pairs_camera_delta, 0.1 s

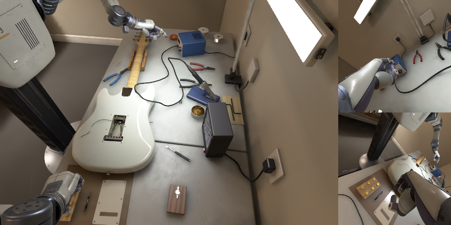R -276 235 531, 1 61 79, -28 -76 59, 8, tips 17 29 106, 18 62 108, 6 44 74, -10 40 66, -21 39 59. L -77 -390 1031, 37 49 79, -90 40 16, 0, tips 33 -78 94, 29 -110 121, 5 -40 64, -10 -37 59, -22 -37 54. Base. Camera 716, 0 -61 -79

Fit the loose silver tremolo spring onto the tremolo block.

R: position x=-2 y=+6 z=+16 rotation rx=-0.1 ry=-13.4 rz=-17.4 grip=-4 thumb thumb_x=+0 thumb_y=+4 thumb_z=+0 index index_x=+0 index_y=-1 index_z=+0 middle middle_x=+0 middle_y=+0 middle_z=+0 ring ring_x=+0 ring_y=+0 ring_z=+1 little little_x=+0 little_y=-1 little_z=+0 | L: position x=+0 y=+0 z=+0 thumb thumb_x=+0 thumb_y=+0 thumb_z=+0 index index_x=+0 index_y=+0 index_z=+0 middle middle_x=+0 middle_y=+0 middle_z=+0 ring ring_x=+0 ring_y=+0 ring_z=+0 little little_x=+0 little_y=+0 little_z=+0 | base forward=+0 left=+0 turn_left=+0.0
